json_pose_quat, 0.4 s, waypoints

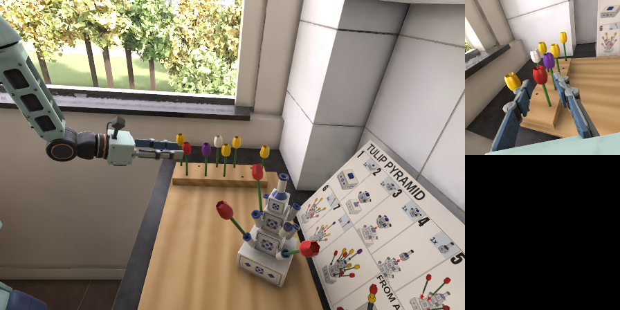R 538 232 1067, 96 13 -25, 13 -99 1, 44. Base. Camera 447 -464 1468, 33 80 -51, 94 -34 8
{"arm": {"position": [0.538, 0.232, 1.067], "rotation": [0.039, -0.788, -0.055, -0.612], "gripper": 0.044}, "base": [0.000, 0.000, 0.000]}

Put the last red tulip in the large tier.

{"arm": {"position": [0.580, 0.240, 1.061], "rotation": [0.040, -0.788, -0.055, -0.612]}}
